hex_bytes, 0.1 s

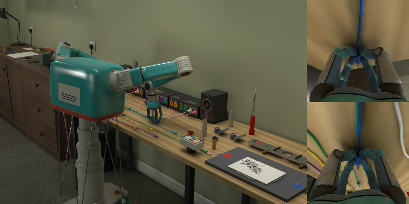R 13 846 2222, 12 97 -22, 96 -17 -22, 12, tips 0 -11 122, 11 0 122, 0 15 124, -14 0 123. L -390 847 2829, -9 97 23, -45 16 -88, 11, tips 0 11 122, 10 0 122, 0 -13 123, -15 0 123. Base. Camera 1611, 0 31 95, 100 0 0

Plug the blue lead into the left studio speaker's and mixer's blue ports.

7DE824737800800800FFF8007F080681680081180080F80F7F280080C7F77EA7BB80C804835FFF800800800800800800800800800800800800800800800
